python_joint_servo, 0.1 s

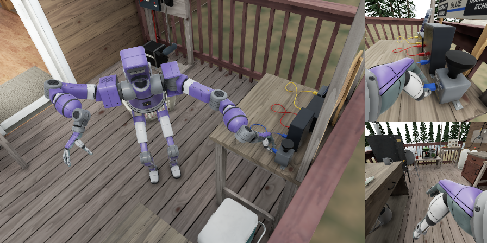R joints 49 111 -5 134 -118 72 -47, 480 -381 155, 54 20 -82, 34 -94 0, 96, tips 15 -12 123, 21 106 124, 4 106 125, -13 107 122. L joints 117 48 -76 46 31 -94 139, 623 608 52, 42 39 -82, 68 -73 0, 4, tips 13 -34 123, 16 -59 125, 7 -45 62, -10 -43 56. Torso joints 300. Base. Camera 1440 62 1256, -69 8 -72, 21 97 -10
right.servo_j([0.856, 1.940, -0.091, 2.339, -2.052, 1.248, -0.828])
right.gripper.move(0.096)
right.move_thumb(0.015, -0.012, 0.123)
right.move_index(0.021, 0.106, 0.124)
right.move_middle(0.004, 0.106, 0.125)
right.move_ring(-0.013, 0.107, 0.122)
left.servo_j([2.046, 0.832, -1.322, 0.796, 0.541, -1.639, 2.422])
left.gripper.move(0.004)
left.move_thumb(0.013, -0.034, 0.123)
left.move_index(0.016, -0.059, 0.125)
left.move_middle(0.007, -0.045, 0.062)
left.move_ring(-0.010, -0.043, 0.056)
torso.move(0.300)
base.move(0.000, 0.000, 0.000)

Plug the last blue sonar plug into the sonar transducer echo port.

right.servo_j([0.844, 1.941, -0.080, 2.337, -2.052, 1.250, -0.826])
left.servo_j([2.064, 0.751, -1.323, 0.632, 0.523, -1.603, 2.419])
left.gripper.move(0.000)
left.move_thumb(0.022, -0.070, 0.104)
left.move_index(0.024, -0.021, 0.103)
